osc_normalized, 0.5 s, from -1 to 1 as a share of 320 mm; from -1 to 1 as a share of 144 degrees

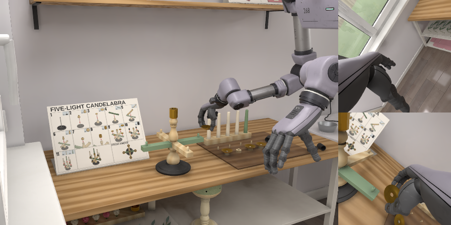R 316 -391 172, 5 -4 -100, 38 -92 5, 49, tips 15 13 124, 23 78 126, 5 78 125, -11 40 64, -27 38 57. L 318 326 304, -15 17 -97, -99 4 16, 96, tips 15 12 123, 26 -105 124, 5 -106 125, -16 -106 122, -40 -102 103. Base. Camera 735 995 618, -17 -95 -26, -98 17 0

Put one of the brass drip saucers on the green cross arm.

[0.125, 0.061, 0.011, 0.012, -0.002, 0.017, 0.05, 0.000, 0.000, 0.000, 0.000, 0.000, 0.000, 0.000, 0.000, 0.000, 0.000, 0.000, 0.000, 0.000, 0.000, 0.000, 0.000, 0.000, 0.000, 0.000, 0.000, 0.000, -1.00, 0.000, 0.000, 0.000, 0.000, 0.000, 0.000, 0.000, 0.000, 0.000, 0.000, 0.000, 0.000, 0.000, 0.000, 0.000, 0.000, 0.000, 0.000]
